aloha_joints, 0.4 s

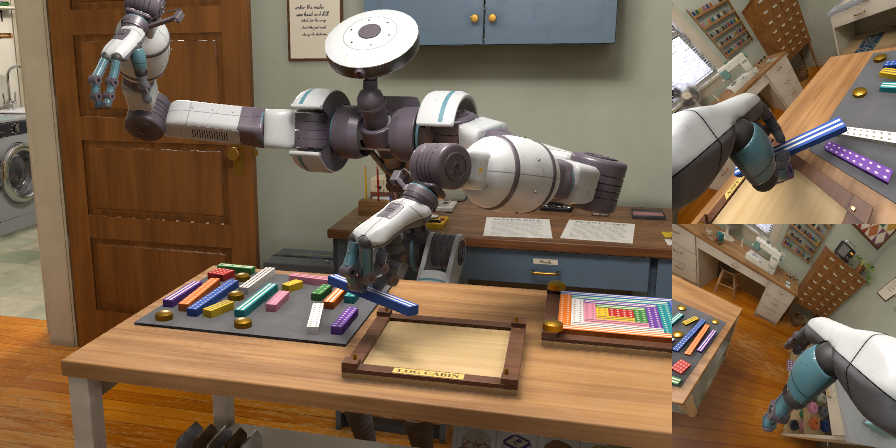R joints 130 70 -51 110 -96 103 -144, 632 -406 1258, 0 0 -100, 100 0 0, 119, tips 21 -14 152, 30 130 154, 6 130 155. L joints 111 59 -68 92 78 -58 12, 871 332 961, 8 -8 -99, -93 35 -11, 6, tips 24 -39 133, 27 -75 136, 8 -56 78. Torso joints 331. Base. Camera 2043 883 1383, -86 -45 -23, -46 89 -1
[1.939, 1.027, -1.195, 1.600, 1.360, -1.011, 0.212, 0.05, 0.024, -0.039, 0.133, 0.027, -0.075, 0.136, 0.008, -0.056, 0.078, 2.272, 1.218, -0.886, 1.915, -1.676, 1.796, -2.517, 1.00, 0.021, -0.014, 0.152, 0.030, 0.130, 0.154, 0.006, 0.130, 0.155, 0.331, 0.000, 0.000, 0.000]

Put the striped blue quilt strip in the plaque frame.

[1.939, 1.017, -1.193, 1.509, 1.173, -1.038, 0.456, 0.00, 0.025, -0.049, 0.129, 0.028, -0.066, 0.131, 0.009, -0.056, 0.078, 2.272, 1.218, -0.886, 1.914, -1.676, 1.796, -2.517, 1.00, 0.021, -0.014, 0.152, 0.030, 0.130, 0.154, 0.006, 0.130, 0.155, 0.332, 0.000, 0.000, 0.000]
